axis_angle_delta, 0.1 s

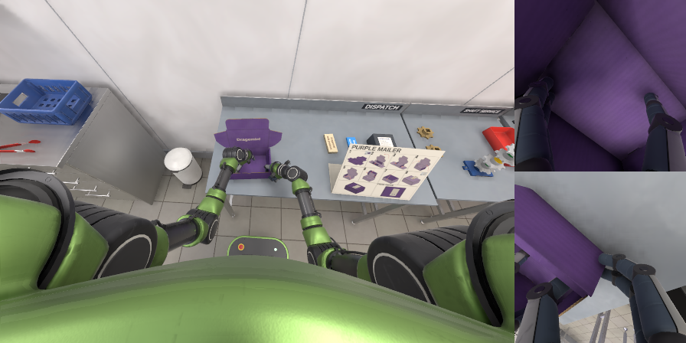R 508 -45 35, 18 25 -95, -62 -72 -30, 14, tips 0 -26 144, 12 6 145, -12 4 145. L 571 112 17, 7 9 -99, 70 -71 -1, 126, tips 0 75 146, 12 -74 147, -12 -74 147. Base. Camera 92 3 916, 44 3 -90, 7 -100 0

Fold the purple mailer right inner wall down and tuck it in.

right position: 0.2 0.4 -0.1; rotation: -0.99 -0.11 0.00 9.3; gripper: 0.0; thumb: 0.0 1.9 -0.7; index: 0.0 -1.6 -0.7; middle: 0.0 -1.4 -0.7
left position: -0.4 0.0 -0.9; rotation: -0.69 0.58 -0.43 0.3; gripper: 11.7; thumb: 0.0 -0.2 0.1; index: 0.0 0.0 0.1; middle: 0.0 0.9 0.3
base: 0.0 0.0 0.0
